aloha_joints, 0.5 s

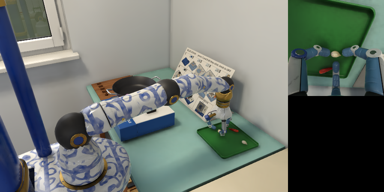R joints -5 79 13 31 -13 70 -56, 715 90 14, 2 0 -100, 38 92 1, 32, tips 0 -24 133, 21 12 133, -21 12 132. Torso joints 525. Base. Camera 55 -609 738, 32 81 -50, 92 -39 -5
[-0.080, 1.374, 0.220, 0.538, -0.230, 1.218, -0.978, 0.23, 0.000, -0.024, 0.133, 0.021, 0.012, 0.133, -0.021, 0.012, 0.132, 0.525, 0.000, 0.000, 0.000]

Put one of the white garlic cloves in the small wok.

[-0.086, 1.422, 0.218, 0.485, -0.231, 1.220, -0.984, 0.11, 0.000, -0.016, 0.133, 0.013, 0.008, 0.133, -0.014, 0.008, 0.133, 0.525, 0.000, 0.000, 0.000]
